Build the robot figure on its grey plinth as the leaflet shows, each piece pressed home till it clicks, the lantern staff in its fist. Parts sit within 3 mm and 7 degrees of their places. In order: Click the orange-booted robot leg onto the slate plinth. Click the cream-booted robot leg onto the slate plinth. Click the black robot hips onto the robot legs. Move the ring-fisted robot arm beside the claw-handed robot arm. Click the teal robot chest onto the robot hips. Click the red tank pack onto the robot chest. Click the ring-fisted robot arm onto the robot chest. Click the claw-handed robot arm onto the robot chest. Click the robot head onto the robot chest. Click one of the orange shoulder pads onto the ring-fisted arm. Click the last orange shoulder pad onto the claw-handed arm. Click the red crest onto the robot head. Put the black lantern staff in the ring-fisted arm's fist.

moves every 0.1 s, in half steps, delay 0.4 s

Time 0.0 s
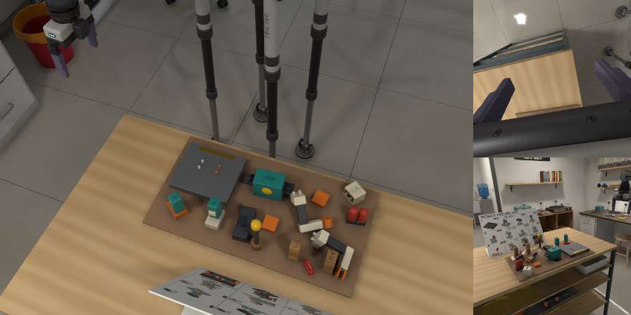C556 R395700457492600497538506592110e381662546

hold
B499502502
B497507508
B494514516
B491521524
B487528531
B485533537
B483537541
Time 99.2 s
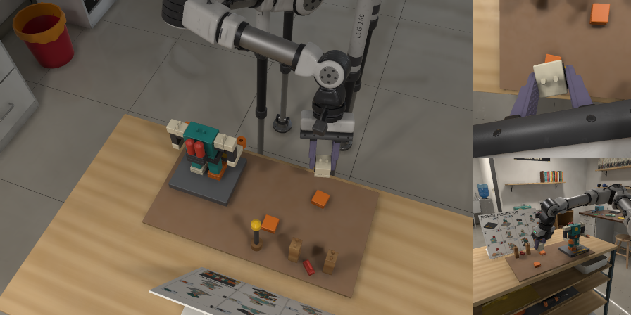C556 R537724393493591460402501519035e462666463

R435464513501556502500e494498512
R436466515501554502500
R434466516501554502500
R433466517500556500500
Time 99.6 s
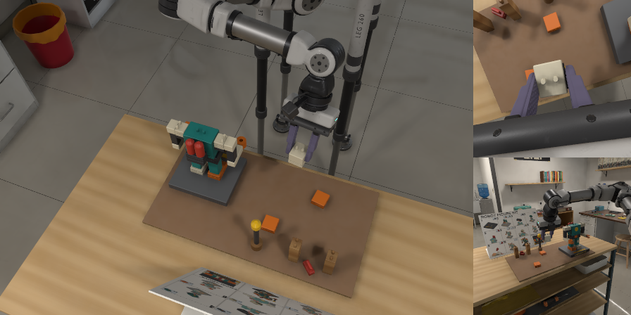C556 R524717395480592465415501552035e461663467

R432468515500556500500
R433470517501556502500
R429470518501556502500
R425470520500554500500
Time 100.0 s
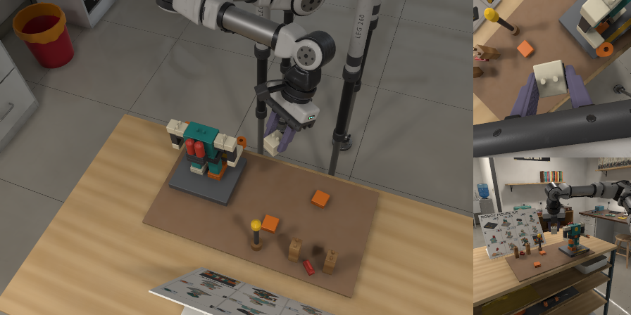C556 R509709399466592478447500584035e460659472

R419472521500554500500
R415476521500556500500
R412484520503554501500
R423502519503544501500
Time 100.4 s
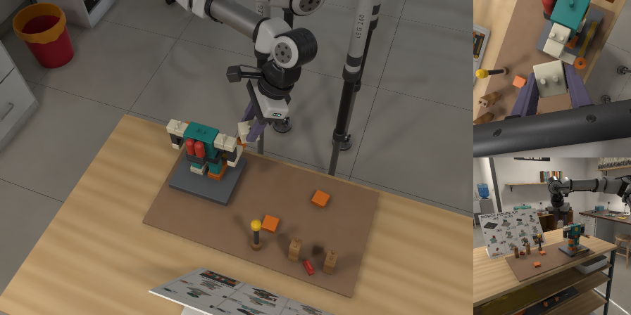C556 R494702403460592493485500599035e460655477

R442520514501532502500e494498516
R469526508498520501500
R490522502498510501500
R500516500
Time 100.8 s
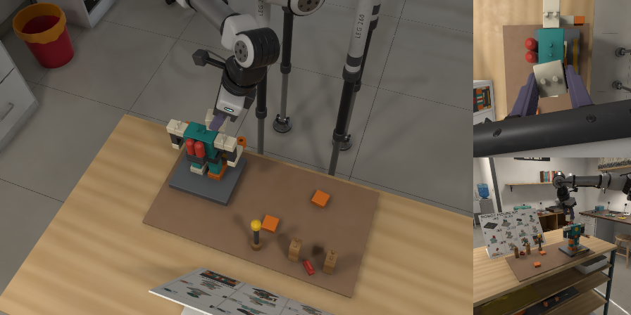C556 R476698407461592510524500597035e459653482

hold
R499502498
hold
hold
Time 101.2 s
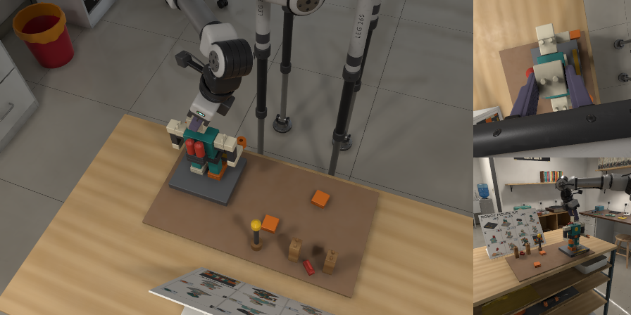C556 R471703408462592514536500593035e458653483

hold
R502504499
R504508498
R504512498
R502514499
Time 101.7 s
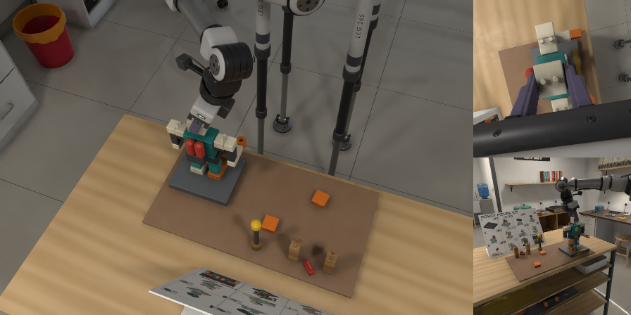C556 R471703408462592514536500593035e458654483

R500514500
R500514500
R500518500501500497500
R498520501
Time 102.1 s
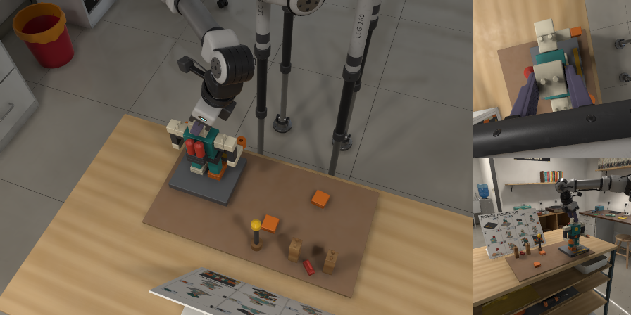C556 R471705408462591514536500593035e458654483

R497524499
R497526499500500496500
R497524499500500496500
hold
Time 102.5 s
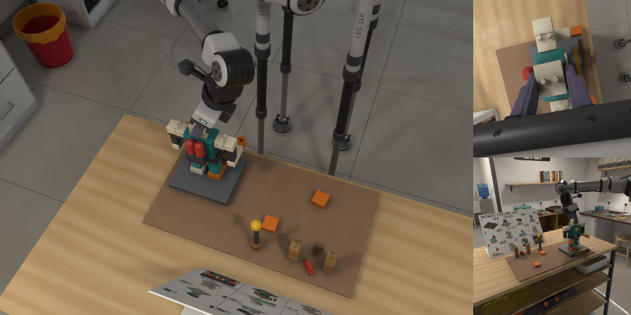C556 R471707408462591514536500593035e457655482

hold
R497514499
R497506499500500500500
R500500500
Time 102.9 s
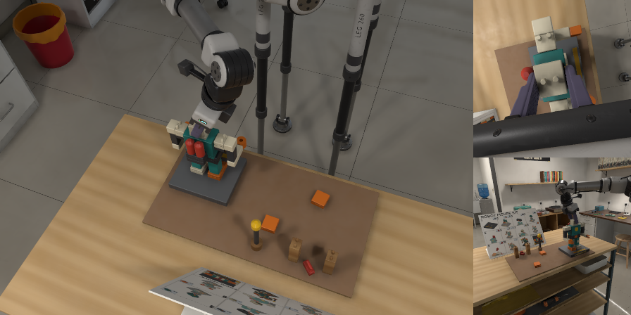C556 R471707408463592515536500593035e457656482

R500496500
R500494500
hold
hold
R500494500498500501515
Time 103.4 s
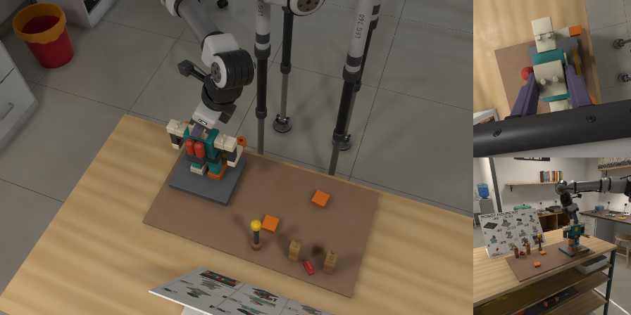C556 R471707408463592515536499593035e457655482

hold
hold
hold
hold
hold
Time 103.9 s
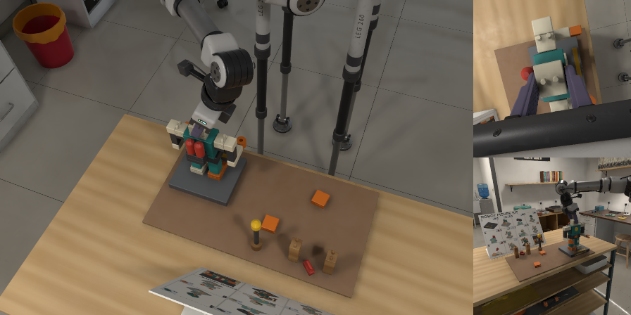C556 R471707408463592515536500593035e457655483

hold
hold
R504490498
R512474497
R523456491
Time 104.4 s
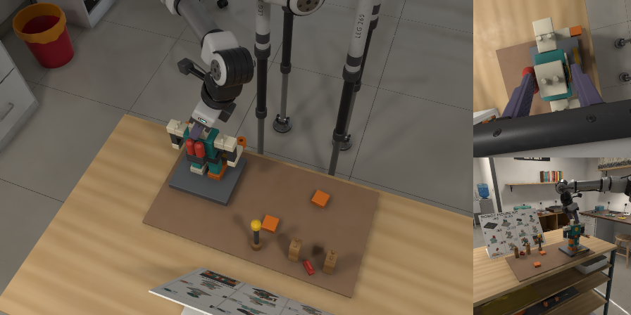C556 R471706408463592514536500593050e457655483

R533450486
R557476475
R579514465501496502500
R579542460502480504500
R568554461503460505500
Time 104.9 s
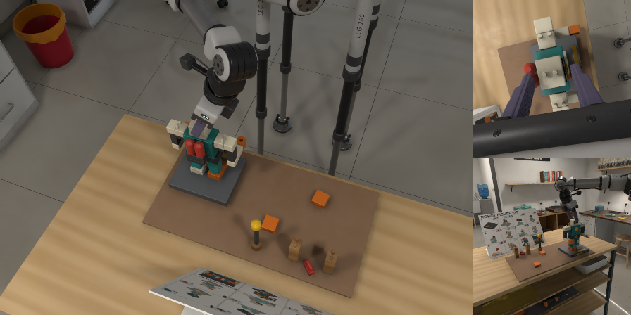C556 R473701407463592514536500593050e459652482

R553558463502448508500e509528458
R546554467500444509500
R540552468500444509500
R536550469499444507500
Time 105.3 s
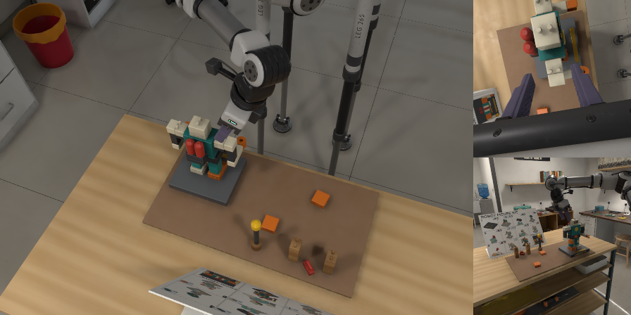C556 R489703400460591511527500596050e465652469

R533550471497444508500
R528548471495446509500
R528550471495446509500
R528552471496444506500
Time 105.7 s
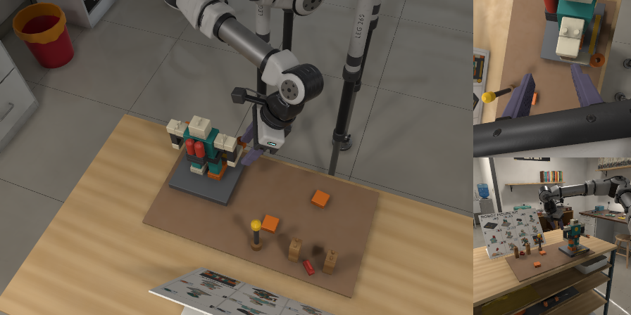C556 R497713394453588497492500600050e466656464

R527554469494444507500e477556498
R525556468493444508500e473568499
R521560466492444506500
R519562465493446503500
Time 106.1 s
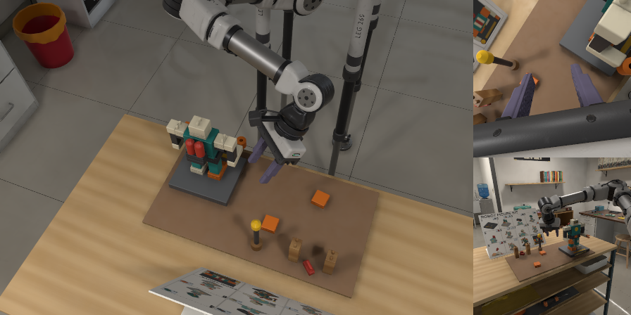C556 R504724387453585476454500589050e466660462

R514560469493454503500
R508554474495462503500
R499542479496476502500
R495528485497486499500
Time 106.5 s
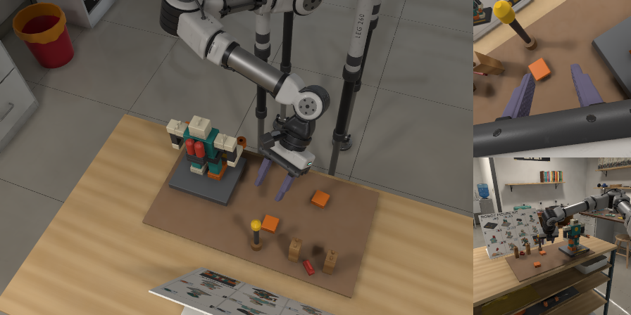C556 R510737379465581452419500559050e460673463

R498516490
hold
R499502498
hold
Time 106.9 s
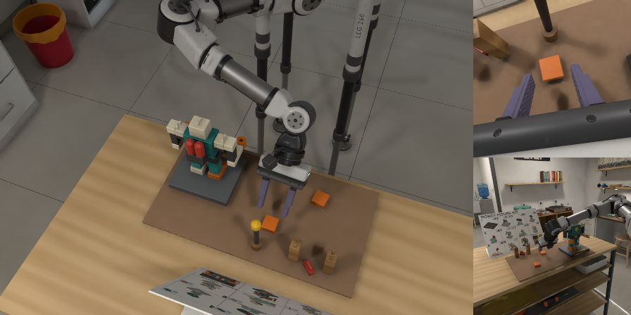C556 R511747375475578443408500539050e458678464

hold
hold
R498514490
R494526483498500501500
R494526483
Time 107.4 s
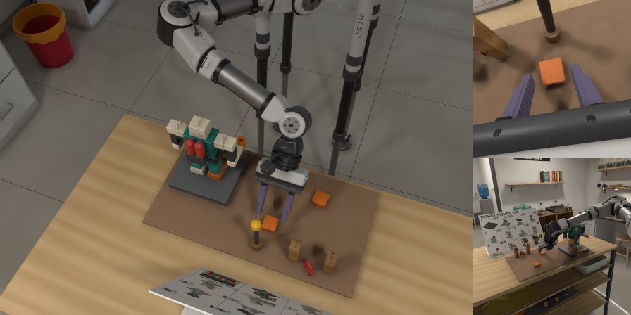C556 R511749373477578442407500537050e458680464

R497516488
hold
hold
hold
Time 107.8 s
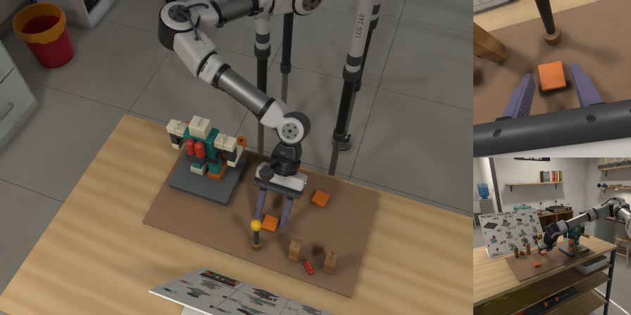C556 R510753371477578442407500537050e458683463

R500500500500500500460
R500500500500500500460
R500500500500500500460
hold
hold
R500500500500500500463
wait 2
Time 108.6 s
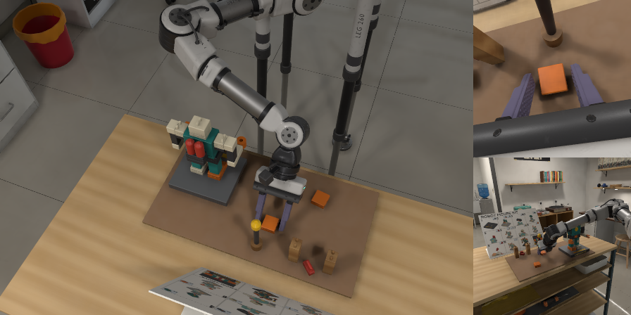C556 R510754370477578441407500537045e458683463

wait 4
R500486500
R499470503
R502454514
R507442530
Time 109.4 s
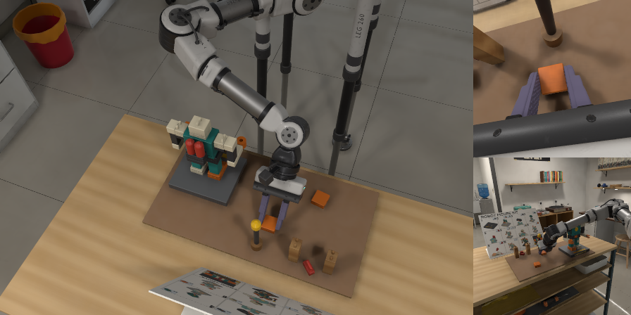C556 R510754370477578441407500537034e458683463

R510428548e490448536
R508420563e489440547
R505416571e487440557
R499416572
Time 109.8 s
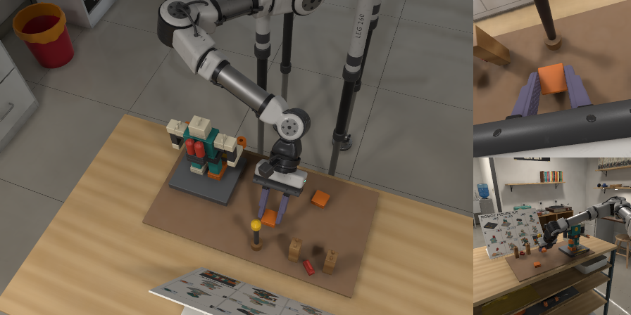C556 R510747372477578441407501537034e458680464

R486416569e479474572
R473416564e472500580
R452418554e473502588
R437422544e480492594
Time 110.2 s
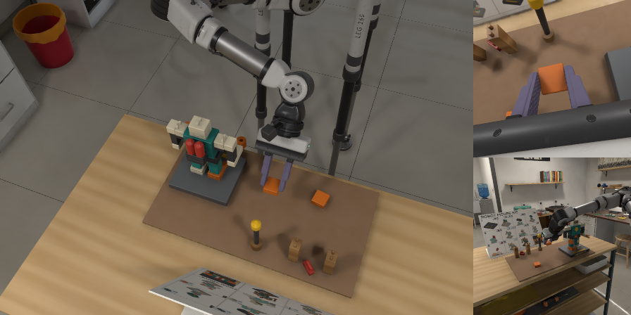C556 R511728387477577441407500537034e455666477

R421430529
R413440517
R419464507
R435486502500500500500
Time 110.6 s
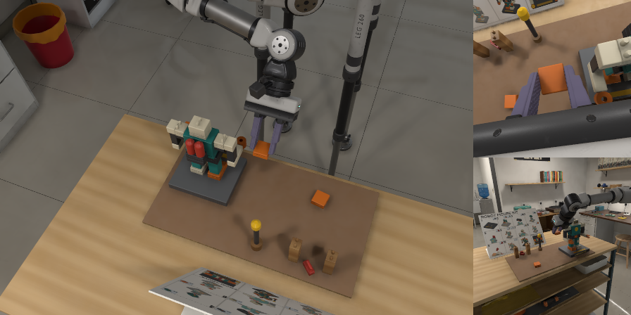C556 R504713398477578441407500537034e451666490

R460506499
R482516500
R497514499
R500506500
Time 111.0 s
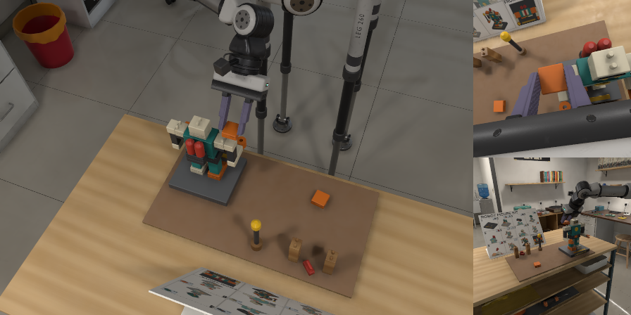C556 R486702401477578441407500536034e447667509

hold
hold
hold
R502506499
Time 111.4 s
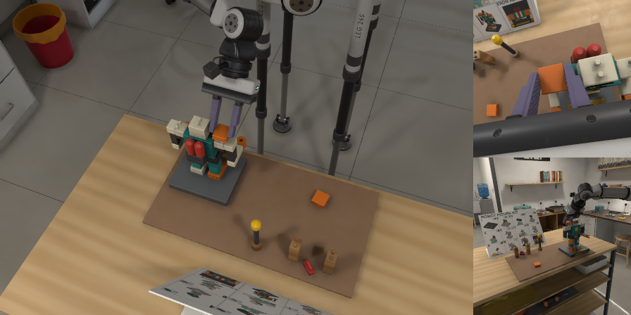C556 R484705401477578441407500537034e447669510

R503512501
R501516502
R500516500
R500514500
R500512500
hold
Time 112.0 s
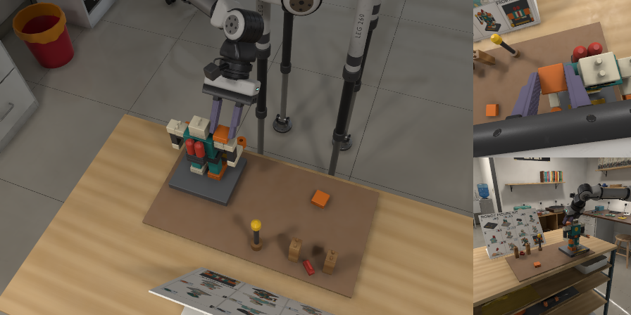C556 R484706401477578441407500537034e447670510

hold
hold
R497510499
R495514498502500499500
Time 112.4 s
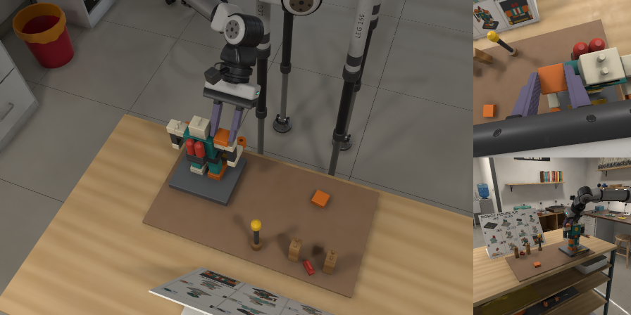C556 R484708401477578441407500537034e446671510

R495518498
R493522499
R493522499504500500500
hold
hold
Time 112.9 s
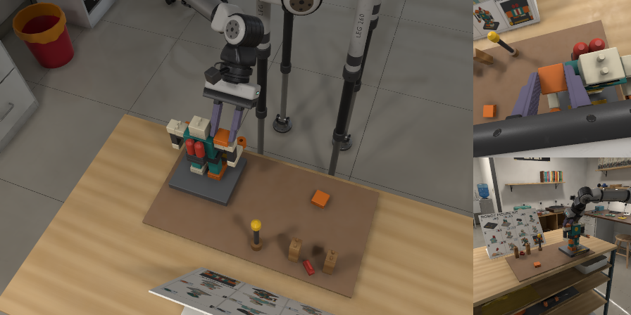C556 R484708401477577441407501536034e446671510

R495514498504502498510
R497510499502500499506
R499506498
R500504500
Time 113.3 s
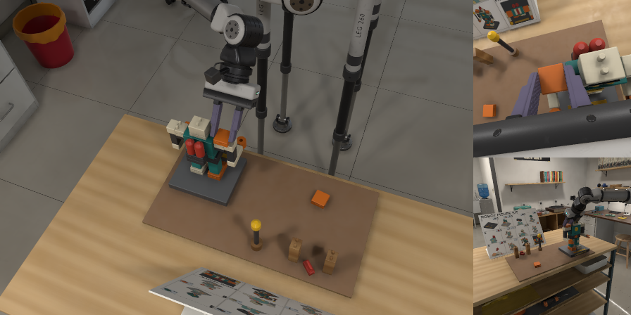C556 R484709401478577441407501536034e446671510

R500500500
R500498500500500500500
hold
hold
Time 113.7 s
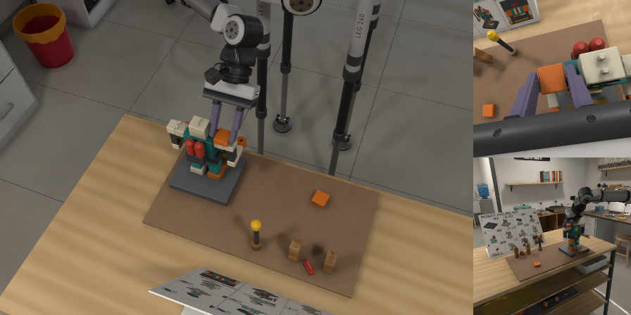C556 R484709401478578441407501536043e446671510

hold
hold
hold
R502490508
R508480516
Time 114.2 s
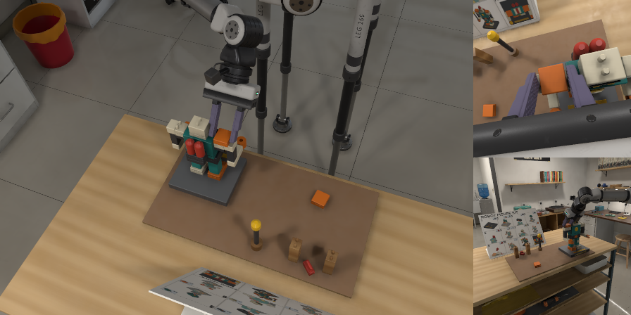C556 R484709401478578441407501536040e446671510

R523474525500502500500
R542480524
R567500515502504499500
R585524502504504498500
R592542494504504498500
R591550487502506499506
